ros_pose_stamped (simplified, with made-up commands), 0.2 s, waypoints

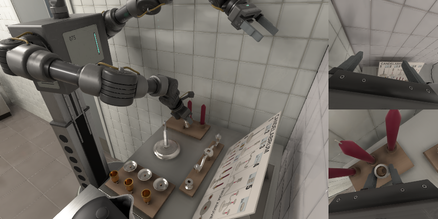R 586 66 939, 31 41 -86, 80 -60 0, 33. L 846 4 1371, 75 -40 -53, -46 -89 2, 110. Camera 742 -690 1507, -29 79 -54, 95 31 -5
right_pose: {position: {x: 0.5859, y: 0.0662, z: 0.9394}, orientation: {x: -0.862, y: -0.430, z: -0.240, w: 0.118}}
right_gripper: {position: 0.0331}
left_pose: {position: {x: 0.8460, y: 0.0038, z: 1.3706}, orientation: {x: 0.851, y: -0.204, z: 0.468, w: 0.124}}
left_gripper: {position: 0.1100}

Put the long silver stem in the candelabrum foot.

right_pose: {position: {x: 0.5789, y: 0.0548, z: 0.9813}, orientation: {x: -0.869, y: -0.415, z: -0.242, w: 0.115}}
right_gripper: {position: 0.0231}
left_pose: {position: {x: 0.8452, y: 0.0036, z: 1.3712}, orientation: {x: 0.851, y: -0.204, z: 0.469, w: 0.124}}
